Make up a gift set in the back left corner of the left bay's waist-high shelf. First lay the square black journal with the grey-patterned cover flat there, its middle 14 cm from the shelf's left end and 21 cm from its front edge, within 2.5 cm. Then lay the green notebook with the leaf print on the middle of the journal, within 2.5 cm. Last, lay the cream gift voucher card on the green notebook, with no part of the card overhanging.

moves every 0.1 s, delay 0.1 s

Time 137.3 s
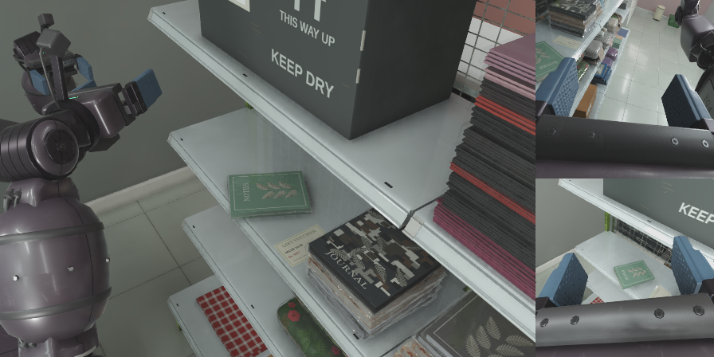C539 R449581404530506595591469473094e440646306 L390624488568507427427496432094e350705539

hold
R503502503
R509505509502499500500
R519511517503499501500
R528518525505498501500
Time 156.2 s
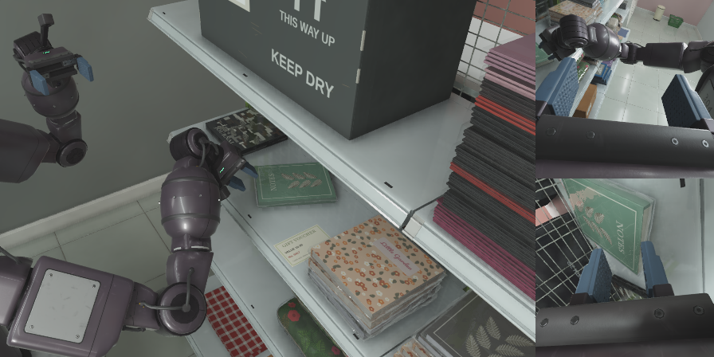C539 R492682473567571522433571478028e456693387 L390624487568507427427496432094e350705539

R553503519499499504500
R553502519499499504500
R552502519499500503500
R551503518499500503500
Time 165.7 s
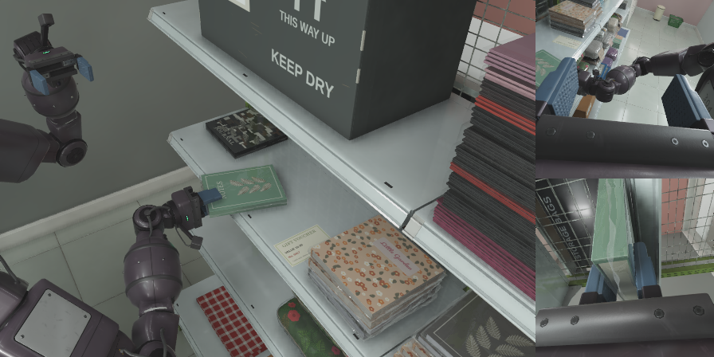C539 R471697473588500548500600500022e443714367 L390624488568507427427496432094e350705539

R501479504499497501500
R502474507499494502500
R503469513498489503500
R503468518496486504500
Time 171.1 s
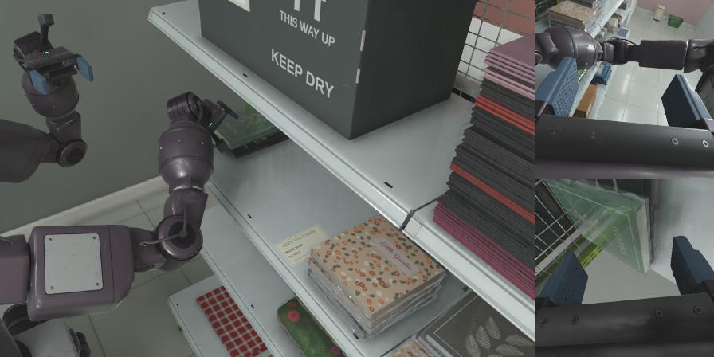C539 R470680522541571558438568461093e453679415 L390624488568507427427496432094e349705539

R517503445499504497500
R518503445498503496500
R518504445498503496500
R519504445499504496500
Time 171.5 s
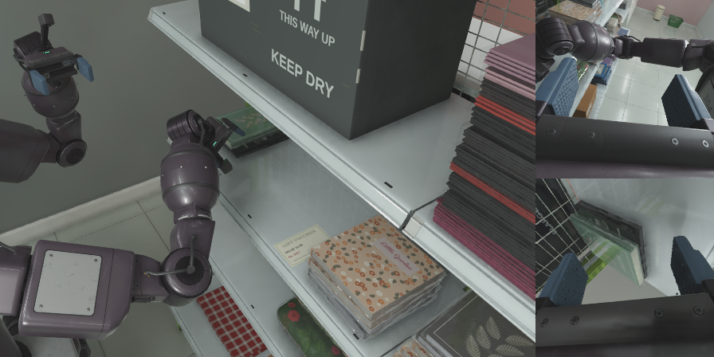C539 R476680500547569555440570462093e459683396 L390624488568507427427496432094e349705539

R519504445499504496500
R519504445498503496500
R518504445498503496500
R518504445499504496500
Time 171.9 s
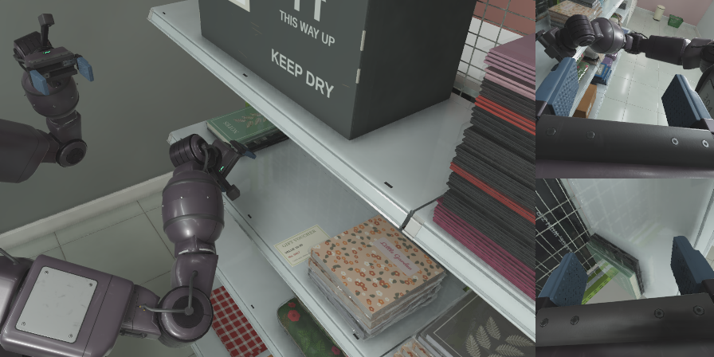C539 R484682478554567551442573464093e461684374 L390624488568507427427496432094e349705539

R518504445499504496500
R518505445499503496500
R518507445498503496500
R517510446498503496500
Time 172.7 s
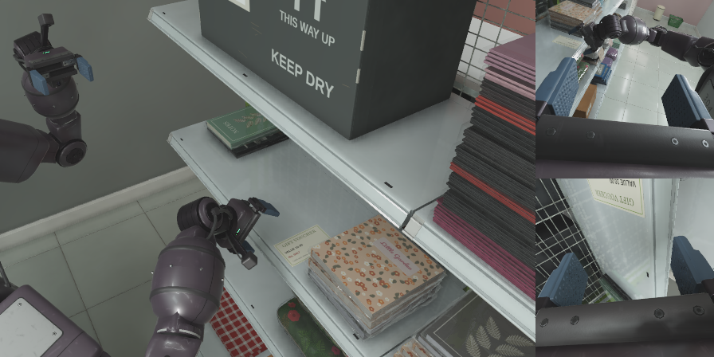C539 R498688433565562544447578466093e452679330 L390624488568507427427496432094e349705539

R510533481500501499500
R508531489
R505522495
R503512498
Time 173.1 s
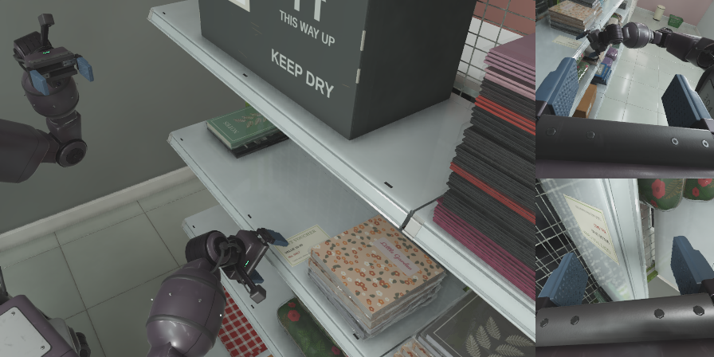C539 R503701424566561543448579467093e446682322 L390624488568507427427496432094e349705539

hold
hold
hold
R504501503
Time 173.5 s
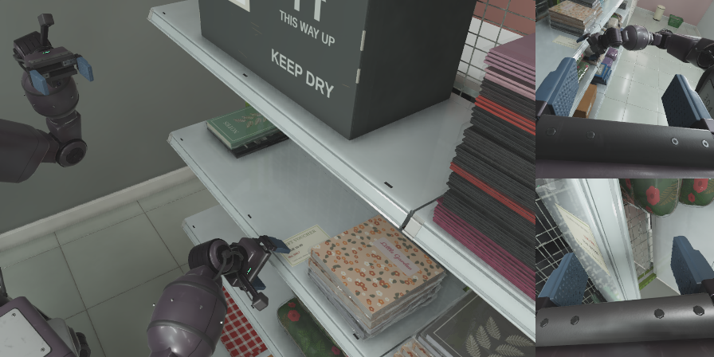C539 R504704424566561543448579467093e446683322 L390624488568507427427496432094e349705539

R510503507
R519505511
R524507514
R522509513
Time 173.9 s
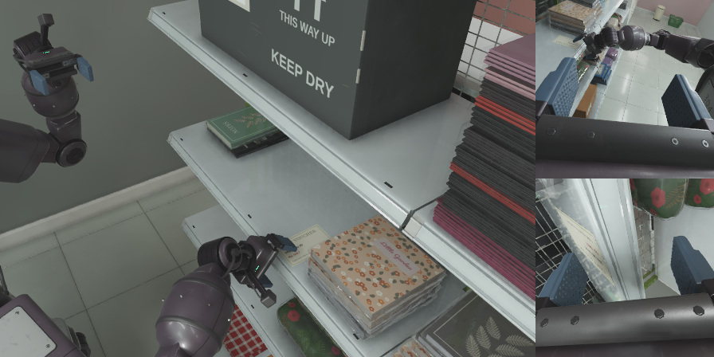C539 R509705427566561543448579467093e447684325 L390624488568507427427496432094e349705539

R515512510
R508511505
R502510501
R495507496
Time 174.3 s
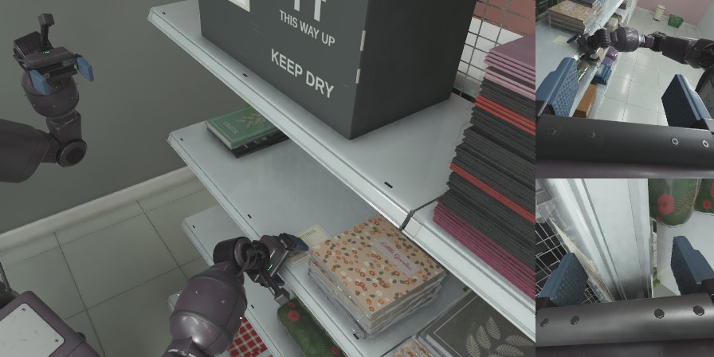C539 R515709430566561543448579467094e449687331 L390624488568507427427496432094e349705539

R489506493
R484505489
R480505487499500502500
R479505486
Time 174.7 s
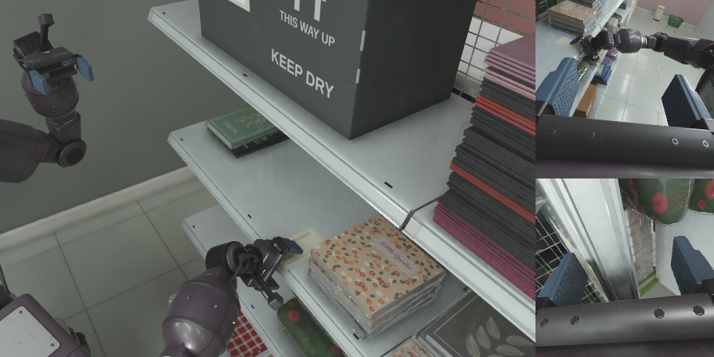C539 R510710428567560543450580467094e447688328 L390624488568507427427496432094e349705539

R481505487
R486505490
R491505494
hold
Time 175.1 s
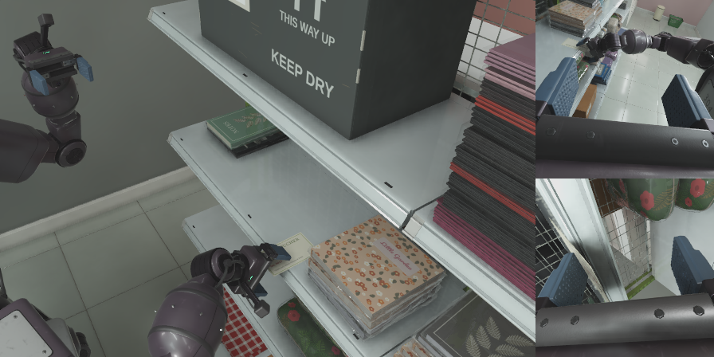C539 R504710424567560543450580467094e444686322 L390624488568507427427496432094e349705539

hold
R498505498
hold
R498504498
R498501498
R498496498
R498490498502500499500
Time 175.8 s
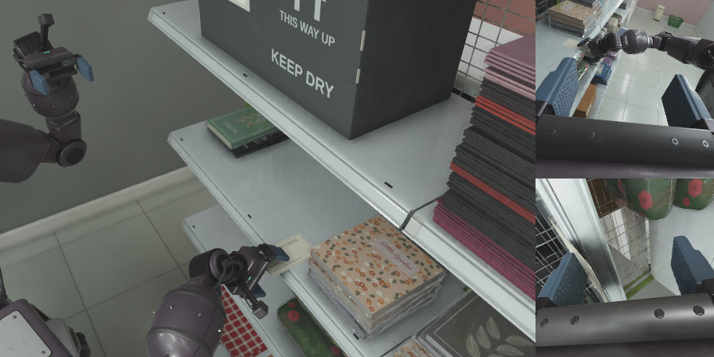C539 R503710423567561543449579467094e444686321 L390624488568507427427496432094e349705539

R499485499504500494500
R499488499507500490500
R500492500509500486460
R501495500510500484460
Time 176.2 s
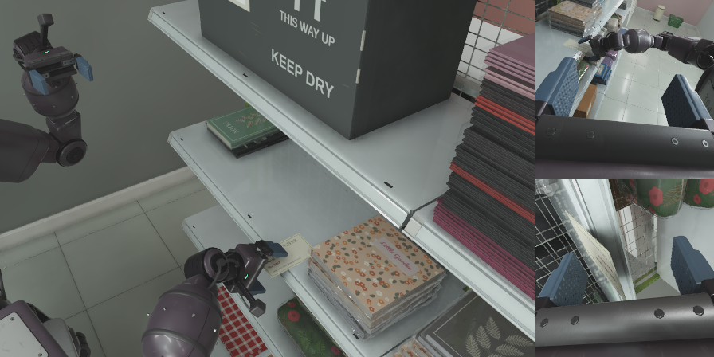C539 R503705423571553546455585471093e442686319 L390624488568507427427496432094e349705539

R501494500510501484460
R501494500511500484500
R501494500511500483500
R501495500510500483460
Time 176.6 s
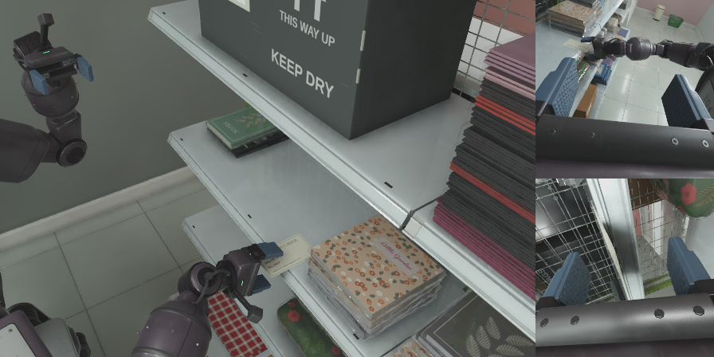C539 R503702423580529552475596484078e434698318 L390624488568507427427496432094e349705539

R500495500510501485460
R500496499508500488460
R499498499505500492460
R500499500502500496460
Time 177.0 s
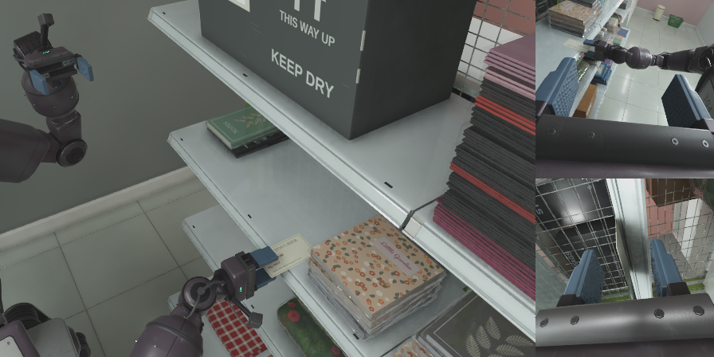C539 R504700423584505554496600498047e424712322 L390624488568507427427496432094e349705539

R500500500501500499468
hold
hold
R500500500
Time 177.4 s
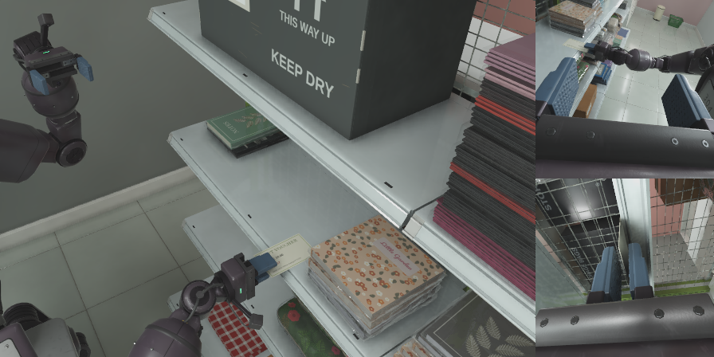C539 R503700423584500555500600500005e422715323 L390624488568507427427496432094e349705539

R500497501
R500491501
R499484503499500500500
R496478512497498503500
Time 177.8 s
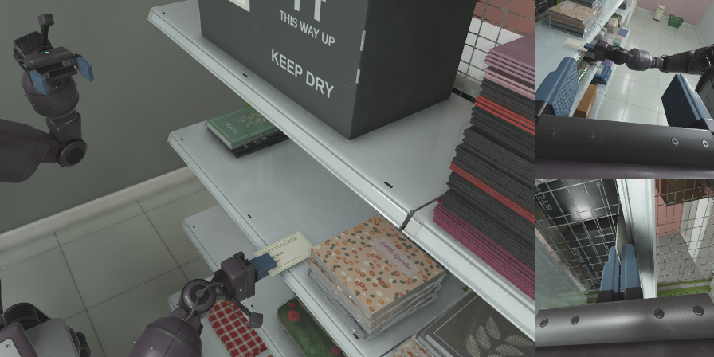C539 R503698423584500555499600500000e423714323 L390624488568507427427496432094e349705539

R494473522495495506500
R491470534493492509500
R487470541491490511500
R485469545489489512500
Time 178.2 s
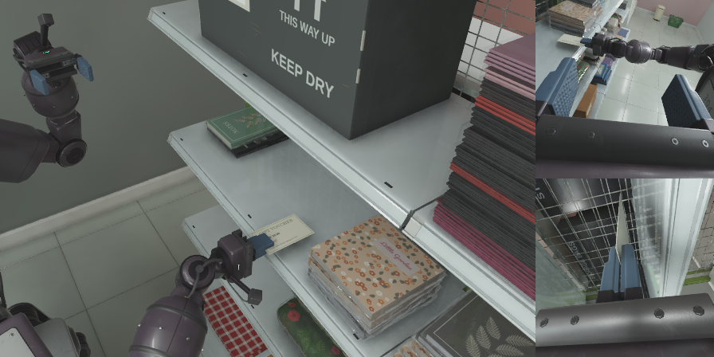C539 R501688431580510559492599494000e436701324 L390624487568507427427496432094e349705539

R485469545489489512500
R486470545489489512500
R486473546490491511500
R487478548493495509500
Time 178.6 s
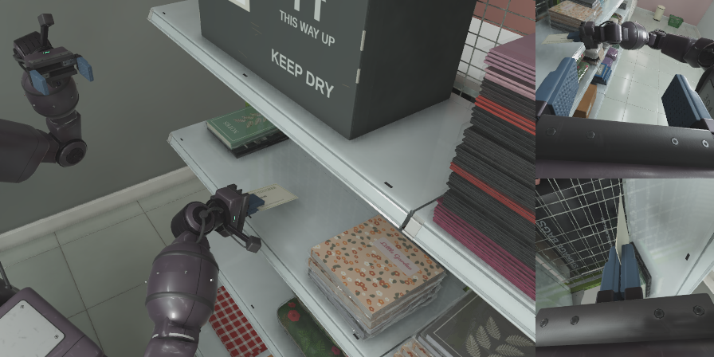C539 R496677447569529566480596479000e454682335 L390624487568507427427496432094e349705539

R488485552495498507500
R489492554497502504500
R490495555498505502500
R489497556499506501500
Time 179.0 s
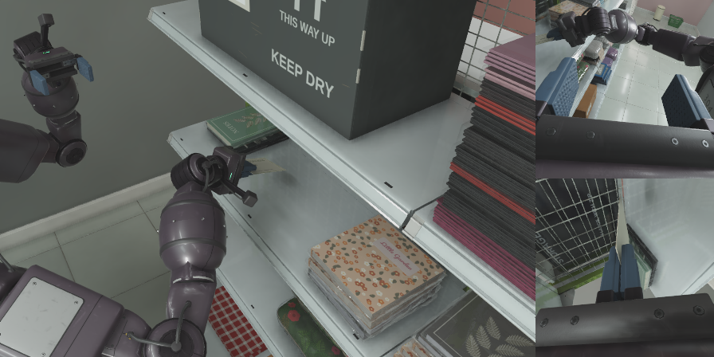C539 R490668470561544566470590468000e463677358 L390624487568507427427496432094e349705539

R490496556499506501500
R490498556499506501500
R491497555499506502500
R490497555499506502500
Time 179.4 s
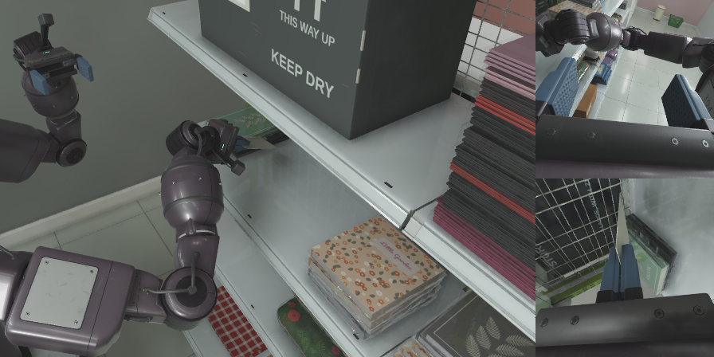C539 R486667493566546560466589469000e463678386 L390624488568507427427496432094e349705539

R490497555499506501500
R490498555499506501500
R491499555499506501500
R493501553499505501500
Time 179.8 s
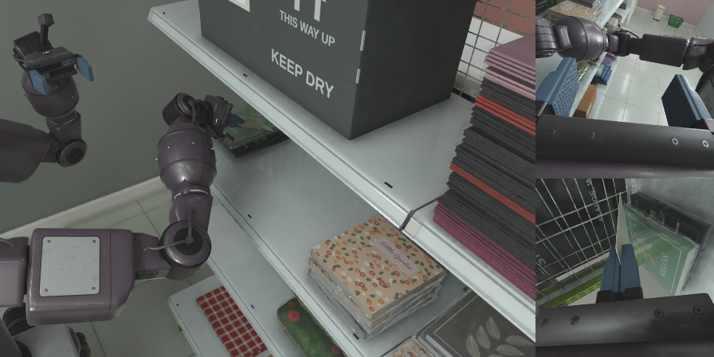C539 R482666516570549553461587471000e457673411 L390624488568507427427496432094e349705539

R494505550499504501500
R498510543
R500513536
R502511523
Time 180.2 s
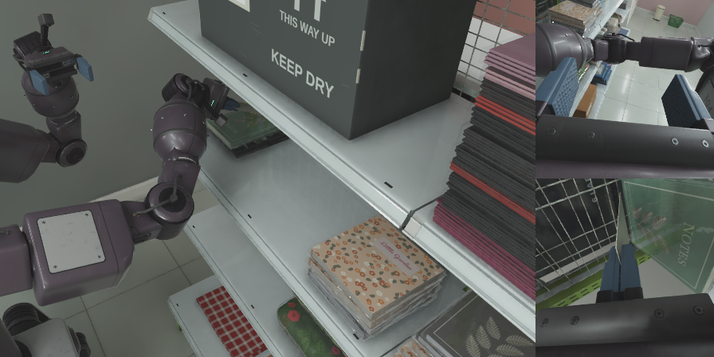C539 R479667535572550548458586472000e446667432 L390624488568507427427496432094e349705539

R502506513
R502503504
hold
hold
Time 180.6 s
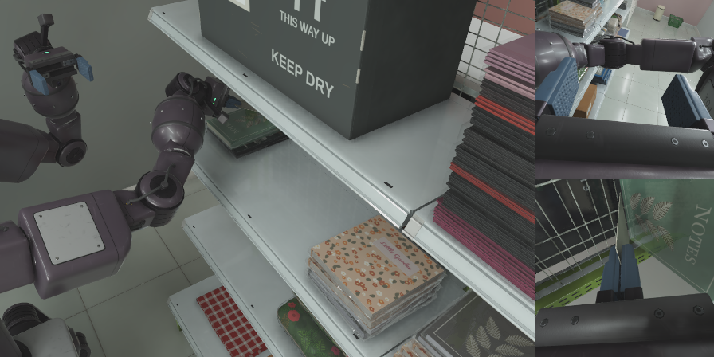C539 R480670544572550548458586472000e442666438 L390624488568507427427496432094e349705539

hold
hold
hold
R501503500
R502507501500500500540
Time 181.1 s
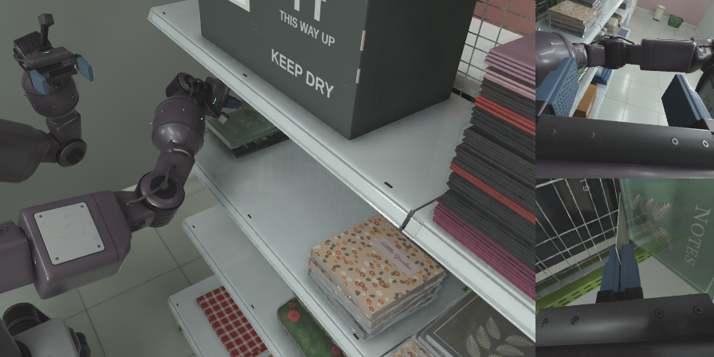C539 R480671544572550548458586472000e442666437 L390624488568507427427496432094e349705539

R503511501500500500540
R503512501501500500540
R503509500501500500540
R502505500500500500540
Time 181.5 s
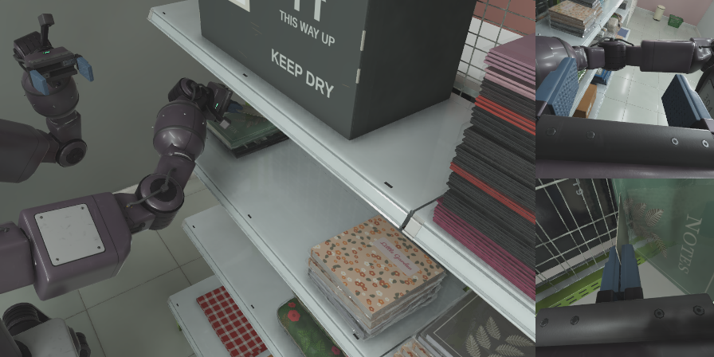C539 R481675544572550548458587473005e441668437 L390624488568507427427496432094e349705539

R501503500498499502539
R500505501496499505500
R500508500494500509500
R499511500492500512500
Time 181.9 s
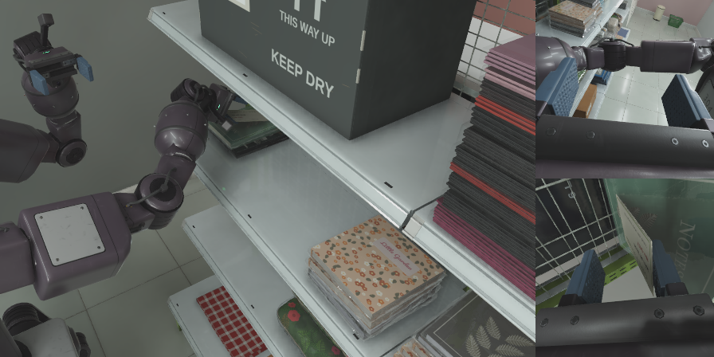C539 R481677544569555547455584469051e441668438 L390624487568507427427496432094e349705539

R495511497492500512500
R491509494493500510500
R485505490496500506500
R481502487498500503500
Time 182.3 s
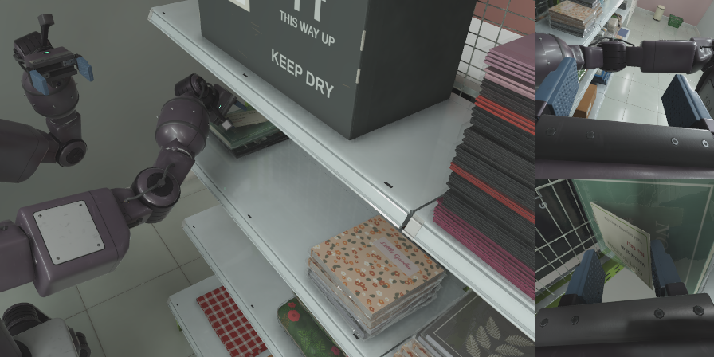C539 R479681543559570540442572461051e439666440 L390624488568507427427496432094e349705539

R482501487
R486500490
R492500495
R497500498
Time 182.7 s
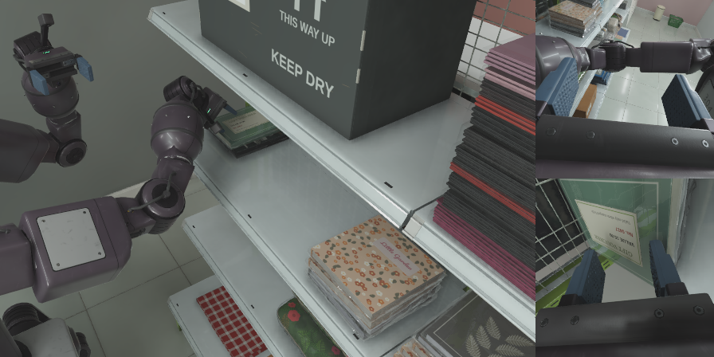C539 R472681538558571540441571460051e442670436 L390624488568507427427496432094e349705539

hold
hold
R496495496500500500540
R491489490500500500540e508498492
R484482480501498499540
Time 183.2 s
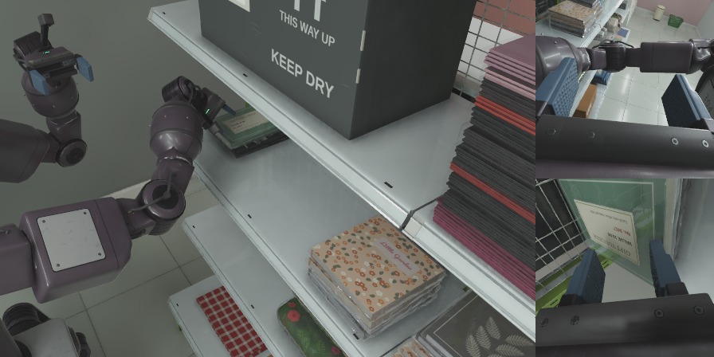C539 R471681537558571540441571460051e442671435 L390624488568507427427496432094e349705539

R478478472502495498540
R474478464503493496528
R473480460504491495500
R475483461504491496500
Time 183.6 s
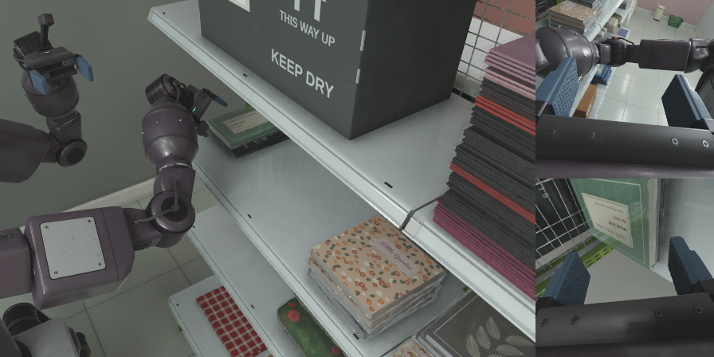C539 R463672527558568545446574459094e449673426 L390624488568507427427496432094e349705539

R479484466503492496500
R486489478502494497500
R492495489
R497499497500499500500
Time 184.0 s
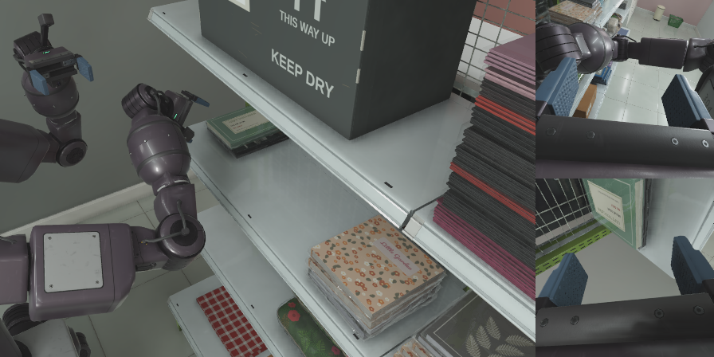C539 R454666513556562555456579457094e455676415 L390624487568507427427496432094e349705539

hold
R500500500
hold
hold
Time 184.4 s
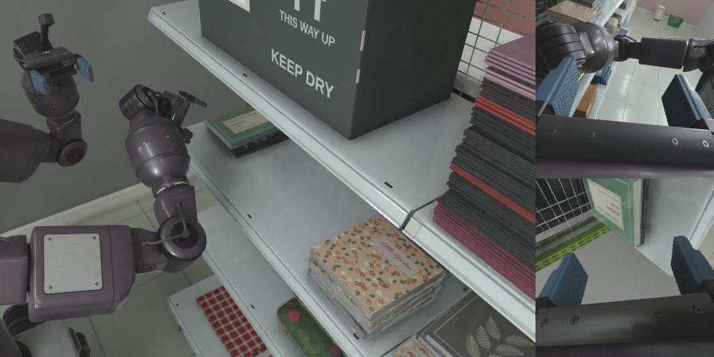C539 R453666512556562555456579457094e455676414 L390624487568507427427496432094e349705539

R500500500
hold
hold
hold
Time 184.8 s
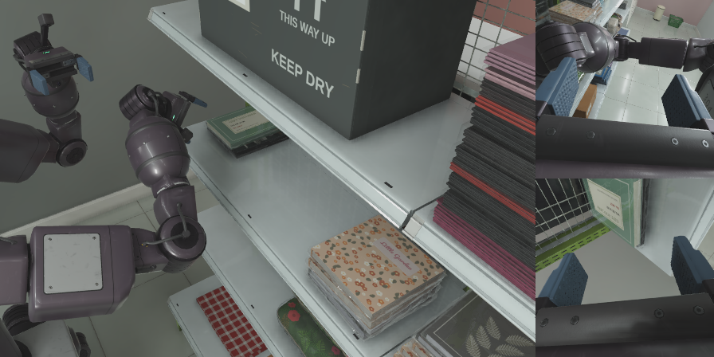C539 R453666512556562555456579457094e455676414 L390624488568507427427496432094e349705539

hold
hold
hold
hold
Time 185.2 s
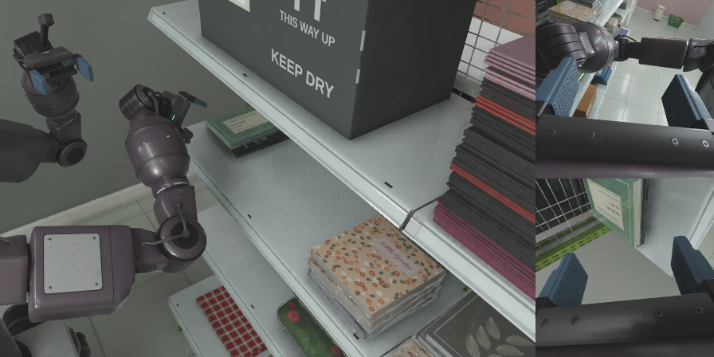C539 R453666512556562555456579457094e455676414 L390624488568507427427496432094e349705539

done
